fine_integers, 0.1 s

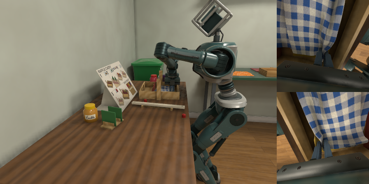R 318 -199 830, 1 1 -100, 100 7 1, 10. L 306 -27 829, 1 -1 -100, -100 -7 -1, 7. Base. Camera 245 1287 1248, 23 -93 -30, -97 -23 -3
31850,-19869,82978,21428,22908,247,985,30630,-2727,82929,-22973,21424,-198,678,0,0,0

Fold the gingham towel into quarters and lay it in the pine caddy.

31848,-19969,82678,21477,22959,166,1854,30666,-2643,82666,-22965,21424,-44,1781,1,14,1
